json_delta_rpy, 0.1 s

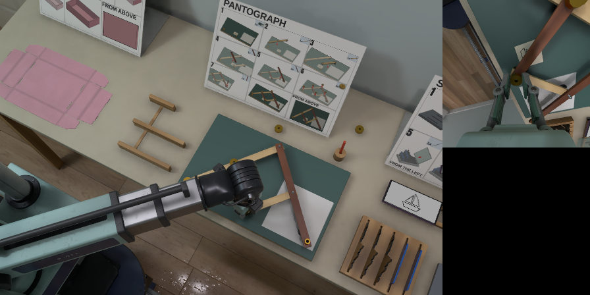R 463 423 70, 0 0 -100, 27 96 0, 22. Base. Camera 617 131 1239, -23 33 -92, 87 48 -5

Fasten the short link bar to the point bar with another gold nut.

{"arm": {"rotation": {"roll": 0.0, "pitch": 0.0, "yaw": -12.9}, "grip": 0.00}}
